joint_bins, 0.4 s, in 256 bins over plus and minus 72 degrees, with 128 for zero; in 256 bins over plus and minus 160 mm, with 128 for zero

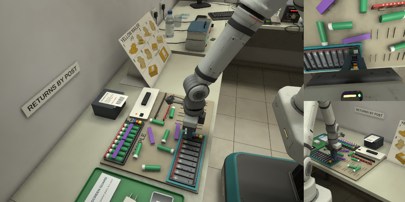R joints -19 36 115 0 28 25, 511 156 794, 0 0 -100, -11 -99 0, 19. Torso joints 456. Base. Camera 515 664 1408, 20 -72 -66, -97 -23 -5

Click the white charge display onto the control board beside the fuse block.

128 128 128 128 128 128 78 128 128 128 128
